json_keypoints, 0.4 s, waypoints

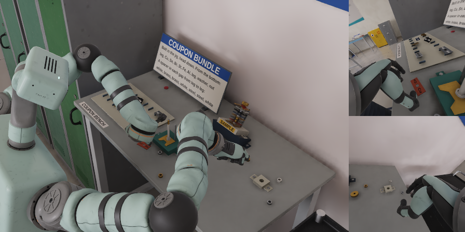R 570 -309 156, 29 25 -93, 65 -76 0, 11, tips 15 23 91, 14 55 92, 6 37 62. L 491 46 31, 41 11 -91, 26 -97 0, 34, tips 12 -7 93, 13 -71 93, 5 -37 62. Base. Camera -45 -854 937, 48 63 -61, 80 -60 0
{"right": {"points": [535.2, -338.1, 267.1, 559.9, -296.8, 156.1, 580.0, -320.4, 156.1], "thumb": [14.5, 22.7, 90.5], "index": [14.5, 55.4, 92.0], "middle": [5.6, 37.1, 62.1]}, "left": {"points": [442.3, 33.3, 140.4, 497.9, 20.2, 31.5, 484.1, 72.3, 31.4], "thumb": [12.5, -7.2, 92.5], "index": [12.5, -70.9, 93.1], "middle": [5.3, -36.5, 62.4]}, "base": [0.0, 0.0, 0.000]}

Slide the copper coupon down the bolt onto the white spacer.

{"right": {"points": [535.2, -338.3, 267.0, 559.8, -296.9, 156.0, 579.9, -320.7, 156.0], "index": [14.5, 55.3, 91.9], "middle": [5.6, 37.1, 62.2]}, "left": {"points": [457.9, 39.3, 99.7, 514.0, 25.9, -9.0, 500.1, 78.2, -9.2], "thumb": [13.6, -7.3, 92.4], "index": [12.7, -70.9, 92.8], "middle": [5.4, -36.6, 61.9]}}
